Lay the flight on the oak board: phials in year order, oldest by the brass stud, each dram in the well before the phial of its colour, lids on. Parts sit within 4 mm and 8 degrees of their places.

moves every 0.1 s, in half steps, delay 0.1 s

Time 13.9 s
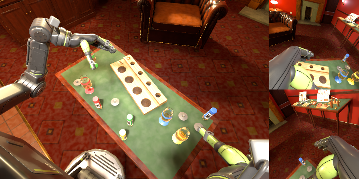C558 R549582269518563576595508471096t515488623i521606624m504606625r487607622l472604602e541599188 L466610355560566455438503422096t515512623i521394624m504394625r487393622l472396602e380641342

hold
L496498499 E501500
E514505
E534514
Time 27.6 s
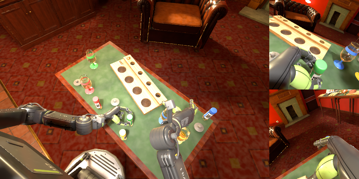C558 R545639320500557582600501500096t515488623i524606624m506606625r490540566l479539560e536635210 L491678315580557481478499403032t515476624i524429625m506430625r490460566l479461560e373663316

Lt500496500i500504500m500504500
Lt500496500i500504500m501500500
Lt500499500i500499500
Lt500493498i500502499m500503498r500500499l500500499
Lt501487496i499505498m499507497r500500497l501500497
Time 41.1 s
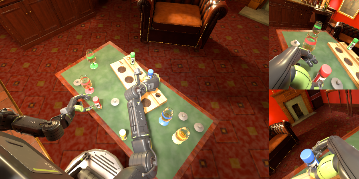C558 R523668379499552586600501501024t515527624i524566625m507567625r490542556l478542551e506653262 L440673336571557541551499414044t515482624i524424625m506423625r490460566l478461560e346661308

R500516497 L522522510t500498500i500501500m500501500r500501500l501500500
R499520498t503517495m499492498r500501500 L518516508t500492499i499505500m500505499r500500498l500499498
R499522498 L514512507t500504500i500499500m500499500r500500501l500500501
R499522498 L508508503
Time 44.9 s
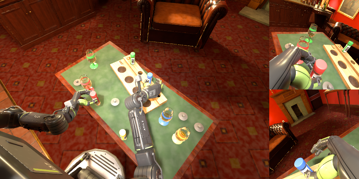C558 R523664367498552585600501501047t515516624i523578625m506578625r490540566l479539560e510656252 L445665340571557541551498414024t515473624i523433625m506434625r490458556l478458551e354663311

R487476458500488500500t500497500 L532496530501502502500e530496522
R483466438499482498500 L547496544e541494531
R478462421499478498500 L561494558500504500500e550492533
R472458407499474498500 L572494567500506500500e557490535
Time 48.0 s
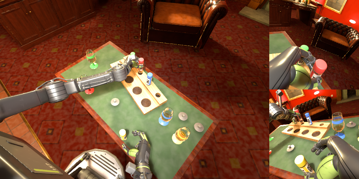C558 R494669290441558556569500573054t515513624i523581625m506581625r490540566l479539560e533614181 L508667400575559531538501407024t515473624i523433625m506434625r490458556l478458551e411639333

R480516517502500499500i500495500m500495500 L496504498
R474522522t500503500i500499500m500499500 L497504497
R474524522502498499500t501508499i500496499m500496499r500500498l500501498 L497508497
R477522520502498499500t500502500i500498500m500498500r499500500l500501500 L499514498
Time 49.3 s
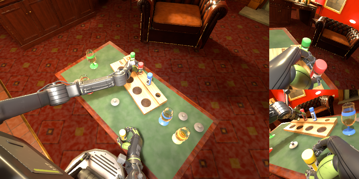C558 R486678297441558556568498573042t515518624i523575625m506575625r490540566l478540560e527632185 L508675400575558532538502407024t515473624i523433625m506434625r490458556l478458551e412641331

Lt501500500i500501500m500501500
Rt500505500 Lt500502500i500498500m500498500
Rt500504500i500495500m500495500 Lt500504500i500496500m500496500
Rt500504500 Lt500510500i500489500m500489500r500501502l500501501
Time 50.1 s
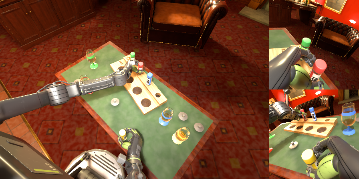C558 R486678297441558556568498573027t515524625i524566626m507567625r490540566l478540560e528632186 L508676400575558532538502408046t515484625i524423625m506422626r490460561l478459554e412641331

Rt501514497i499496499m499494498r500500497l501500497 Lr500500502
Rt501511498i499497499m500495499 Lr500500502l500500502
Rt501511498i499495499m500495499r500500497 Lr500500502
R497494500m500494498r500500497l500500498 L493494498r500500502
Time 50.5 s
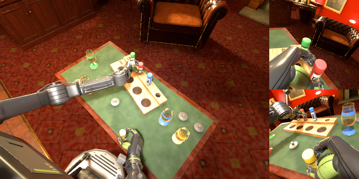C558 R486678297441558556568498573025t515527624i523566625m506567625r490540564l479540557e528632185 L508676400575558532538502408047t515484625i524423625m506422626r490460564l478461559e412641331

R497488500r500500497l500500498 L489490496r500500502
R497476500t501511497r500500497l500500498 L478480493
R497462500r500500497l501501498 L468468488
R497452500 L463460485
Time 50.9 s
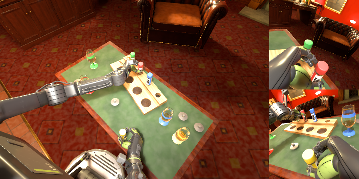C558 R486675297441558556568498573025t515527624i523566625m506567625r490540560l479540555e529631186 L505673399575558532538502408047t515484625i524423625m506422626r490460566l478461559e409642331

R497450497t501513497i500494498m500493498r500501497l500501498 L459460483
R499458498t501514496i499493498m500492497l500500498 L464464486
R497470500t501516496i499492498l500500498 L475476490
R497484500r499501499l500501499 L488486495e487498509
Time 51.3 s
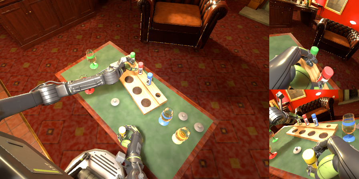C558 R486666297441558556568498573024t515527624i523566625m507567625r491541557l479541552e532625186 L497665396575558532538502408047t515484625i524423625m506422626r490460566l478461559e399646333

R499492498m499492497
Rr499501499l500501499
R497498500 L499496498
hold
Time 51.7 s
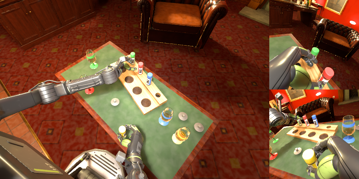C558 R486665297441558556568498573024t515527624i523565625m506567625r490542556l478542551e533624187 L496665395575559532538502407047t515484625i524423625m506422626r490460566l478461559e397645335

R498498504500502500500 L492494499t500512500i500488500m500489500
R498498513500504500500 L484492500500498500500t500518500i500482500m500482500
R501496526500510500500e497530521 L467484502500496500500
R509496540500516500500 L449474502500492500500
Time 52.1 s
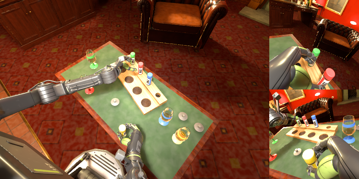C558 R486665299442558557570499572024t515527624i523565625m506567625r490542556l478542551e533626188 L494663395574559532539502408073t515497625i524409626m506409626r490460566l478461559e396646335

R518496556499524498500 L428468502499488498500
R525496568499530498500 L413462501500486497500e438506509
R530494577500534500500 L402458498500486497500e430504508
R533494580500536500500 L397462492499484498500e429504504
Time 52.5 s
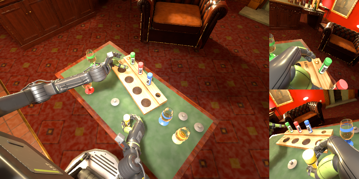C558 R492664313454558567582499557024t515527624i523565625m506567625r490542556l478542551e529639197 L478656396572558539547501412083t515502625i524405625m506404626r490460566l478461559e386647336

R535494579499538498500 L398472483500484500500e428506497
R536494577499536498500 L398478475500484500500e428508491
R540494576499536498500 L397486465500484500500e427508484
R546494574499538498500 L399494458499484498500e426510477
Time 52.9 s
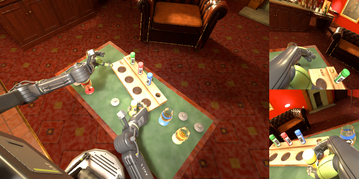C558 R500664331473559576594499533024t515527624i523565625m506567625r490542556l478542551e520654215 L456651392567558547557501418083t515502625i524405625m506404626r490460566l478461559e370649336

R551494570500538500500 L405504450499484498500e428510473
R555496566500536500500 L409512442500484500500e431510467
R563496559499536498500 L416518435500484500500e436510460
R569494551499538498500 L422526430500484500500e440512456
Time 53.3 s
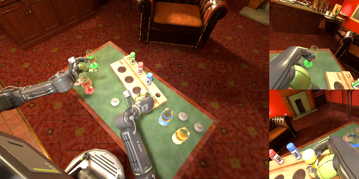C558 R513663346495559580600500507024t515527624i523565625m506567625r490542556l478542551e512660234 L436652381562558554566500425083t515502625i524405625m506404626r490460566l478461559e354651330

R572494543500536497500 L431534428500484500500e449512454
R571498536499534498500 L442538428500484500500
R562502528500528500500 L457536439500488500500e473524442
R551508522500522500500 L469536453500490500500e481528436
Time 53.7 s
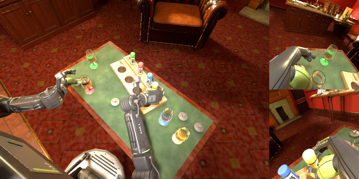C558 R528663356516560578598499481024t515527624i523565625m506567625r490542556l478542551e508658249 L422659366555558560574499433083t515502625i524405625m506404626r490460566l478461559e343653320

R535512512502516499500 L482530470e491524447
R520512504500510500500 L494522490500496500500e499518466
R508510501 L502514499e505512482
hold
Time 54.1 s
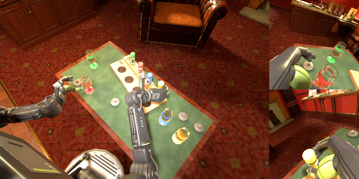C558 R535666358524560576596499471024t515527624i523565625m506567625r490542556l478542551e506657255 L418666362553558562577499436083t515502625i524405625m506404626r490460566l478461559e340658309

R500500497
hold
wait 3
R503498497 L502498499
L503498497
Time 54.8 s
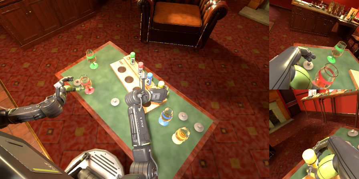C558 R535666358524560576596499471024t515527624i523565625m506567625r490542556l478542551e506657255 L419666362553558562577499436083t515502625i524405625m506404626r490460566l478461559e341659308

hold
hold
hold
R499500496 L501504502t500496500i500505500m500505500
R499502496 L507510508
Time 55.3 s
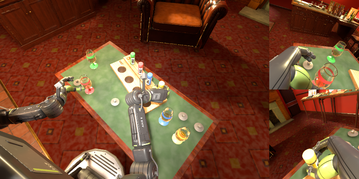C558 R536666358524560576596499471024t515527624i523565625m506567625r490542556l478542551e506657255 L419666362553558562577499436083t515502625i524405625m506404626r490460566l478461559e341659308

R497504497 L513518515i500505500
R499506498 L518524521t500497500m500503500
R499510498 L520526523502500499500t500497500i500503500
R500514497 L518522521i500501500
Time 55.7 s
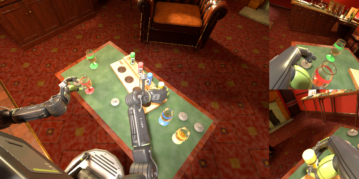C558 R536668358524560576596499471024t515527624i523565625m506567625r490542556l478542551e506657254 L422670365553558562577499436073t515498625i524410625m506409626r490460566l478461559e343660308

R500518497e502500496 L513518515t500496500i500503500m500503499r500500499
R500522497e502500496 L509514511t499500500i500499500m500500499r500499500
R499522498 L508508506m500499500
R497518497 L505504503
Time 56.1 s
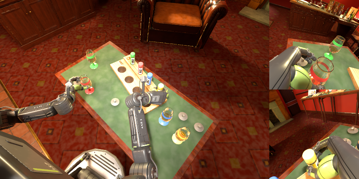C558 R536672358524560576596499471024t515527624i523565625m506567625r490542556l478542551e506657254 L425675370553557563577499436067t515494625i524413625m506412625r490460566l478461559e346661308

hold
R500500497 Lr500501500
hold
hold
Rt502512497i499494498m500494498r500501500 Lt500497500i500505500m500505500
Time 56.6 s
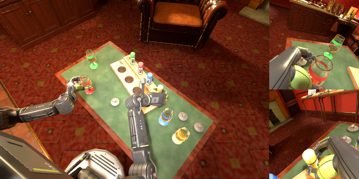C558 R536675358524560576596499471024t515527624i523565625m506567625r490542556l478542551e505658253 L426676370553557563577499436070t515496625i524411625m506410625r490460566l478461559e347661309

Rt500504499i500498499m500498499
Rt500499500i500501500m500501500r500499500 Li500505500m500505500
Rt500497500i500503500m500503500r500499500 Lt500497500i500505500m500505500
Rt500495500i500505500m500505500 Lt500497500i500505500m500505500
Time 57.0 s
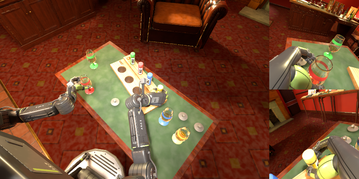C558 R536675358524560576596499471027t515525624i523567625m506568625r490542556l478542551e505658253 L426676370553557562577499436062t515493625i524416625m506415625r490460566l478461559e347661309

Rt500490500i500511500m500511500r500500503l500498504 Lt500497500i500505500m500505500
Rt500492500i500509500m500508500r500499504l500499503 Lt500497500i500505500m500505500
Rt500495500r500499507l501498506 Lt500496500i500505500m500505500
Rt500499500l500500503 Li500505500m500505500
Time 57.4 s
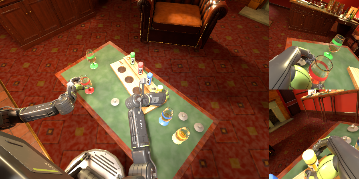C558 R536675358524560576596499471046t515517624i523577625m506577625r490541559l478540554e505658253 L426676370553557562577499436053t515490625i524423625m506422625r490460566l478461559e347661309

Rr500499503l500500503 Lt500501500i500505500m500500499
Rr500500502l500500502 Lt500499500i500501500m500501500
Rr500500502 Lt501492499i500502499m500504499r500499499l501500499
Rr500500502 Lt501484498i499505499m500507498r500500497l501500497
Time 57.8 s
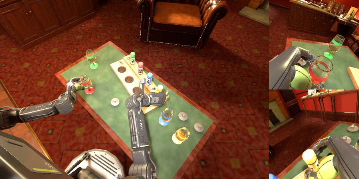C558 R536675358524560576596499471046t515516624i523577625m506577625r490540564l478540558e505658253 L426676370553557563577499436051t515490625i524425625m506423625r490460566l478461559e347661309

Rr500500502l501500501 Lt501481498i499508499m500509498
Lt501483498r500500497
R497490497 L499490498t501482498i499510499m500511498r500500497l501500498
R499480496l500499501 L499482498l501499498
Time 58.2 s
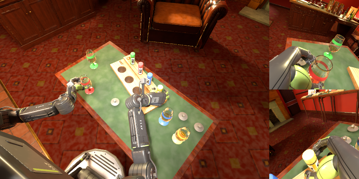C558 R536675358524560576596499471046t515516624i523577625m506577625r490540566l479540559e505658253 L426676370553557562577499436048t515487624i524426625m506424625r490460563l479461556e347661309

R499462493 L500468500r500500497l500499498e503494516
R499448490 L502456499t501481497r500500497l500500498
R498442491 L500450497
R498444491 L500450497i499508498m500509497r500499497l500499498
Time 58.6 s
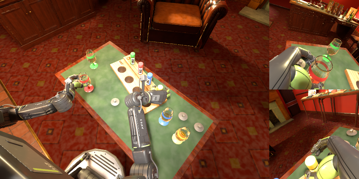C558 R535666357524560576596499471046t515516624i523577625m506577625r490540566l479539560e506657253 L426669370553557562577499436048t515488624i524426626m506424625r490460559l479460554e348660311

R499456493e512490508 L500462497
R500474494 L500476497
R500488497
Lr500499499l500499499
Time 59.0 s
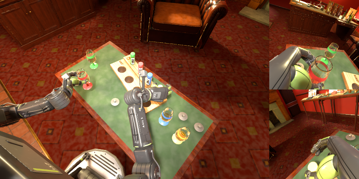C558 R535659356523560576596499471046t515516624i523578625m506577625r490540566l479539560e508656254 L426662370553557562577499436048t515488624i524426625m506424625r490459557l479459552e350660313

L499498498
hold
Lt502481498r499498499
hold
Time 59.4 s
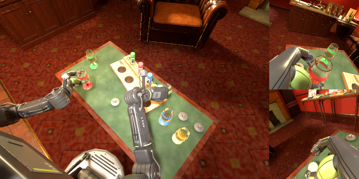C558 R535659356524560576596499471046t515516624i523578625m506577625r490540566l479539560e508656255 L426662370553557562577499436048t515488624i524426625m506424625r490458556l478458551e350660313

R499494493500502500500t500488500i500512500m500512500 L504498499500502500500
R498488489502504499500t500482500i500518500m500518500 L515498502
R496478477502510499500 L534496508500506500500e524500516
R495466464500516500500 L556496515500512500500e537500524
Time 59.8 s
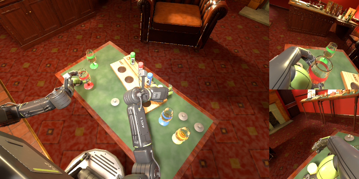C558 R535657354526560576595499469073t515503625i523591626m506591625r490540566l479539560e508656254 L428662371554557562576499435048t515488625i524426625m506424625r490457556l478458551e351660313

R492456448500524500500 L576498523500516500500e551500527
R489452433502532499500 L593500527500520500500e562498528
R485462420502534499500 L601498531500522500500e566494530
R485478410502536499500e467524489 L604500531500524500500e567492531
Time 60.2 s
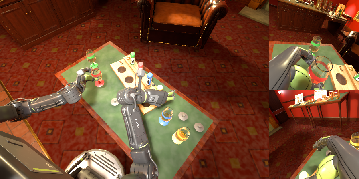C558 R533648342540559570587499451082t515498624i523595625m506595625r490540566l479539560e507656255 L446662377561557554567499425048t515488625i523426625m506424625r490457556l478458551e361660319

R486502408502536499500e459532480 L604498531499524498500e566488530
R484528413502538499500e450536470 L604498531499524498500e568482528
R488546426502536499500e440536468 L603498529500522500500e568478526
R491558438502534499500e437532468 L599500530500522500500e566476524
